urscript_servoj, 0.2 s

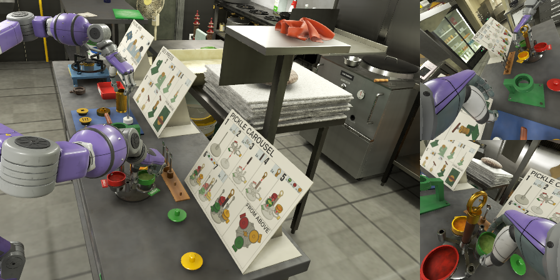R joints 120 64 -112 111 -110 36 -136, 516 -194 89, -3 20 -98, 95 30 3, 52, tips 15 12 125, 24 79 125, 6 79 125, -10 42 56. L joints 127 62 -99 97 106 -55 -16, 538 222 202, 0 0 -100, -66 75 -1, 33, tips 15 -23 124, 24 -70 125, 6 -70 125, -10 -40 66. Torso joints 454. Base. Camera 250 -1068 748, 41 77 -49, 90 -42 11
servoj([2.0925, 1.1163, -1.9629, 1.9420, -1.9257, 0.6214, -2.3716]) # right
rq_move(118) # right
set_thumb([0.015, 0.012, 0.125]) # right
set_index([0.024, 0.079, 0.125]) # right
set_middle([0.006, 0.079, 0.125]) # right
set_ring([-0.010, 0.042, 0.056]) # right
servoj([2.2118, 1.0744, -1.7350, 1.6967, 1.8585, -0.9670, -0.2872]) # left
rq_move(168) # left
set_thumb([0.015, -0.023, 0.124]) # left
set_index([0.024, -0.070, 0.125]) # left
set_middle([0.006, -0.070, 0.125]) # left
set_ring([-0.010, -0.040, 0.066]) # left
set_torso([0.454])
set_base([0.000, 0.000, 0.0000])

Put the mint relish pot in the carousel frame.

servoj([2.0695, 1.1142, -1.9652, 1.9375, -1.9549, 0.6047, -2.3560]) # right
rq_move(157) # right
set_thumb([0.017, 0.025, 0.124]) # right
set_index([0.023, 0.073, 0.125]) # right
set_middle([0.006, 0.073, 0.124]) # right
set_ring([-0.010, 0.043, 0.056]) # right
set_thumb([0.015, -0.022, 0.124]) # left
set_index([0.024, -0.071, 0.125]) # left
set_base([0.000, 0.000, -0.0002])
